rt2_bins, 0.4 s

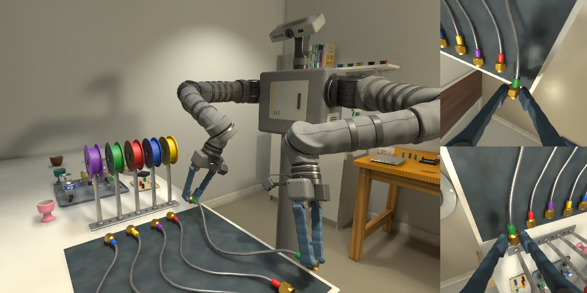R 564 -51 68, 28 -31 -91, 96 2 29, 24. L 561 382 70, 27 32 -91, -96 -2 -29, 24. Camera 1012 597 407, -65 -73 -21, -75 67 0

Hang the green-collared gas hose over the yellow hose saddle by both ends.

0 128 125 201 129 125 125 254 131 129 202 126 125 126 255
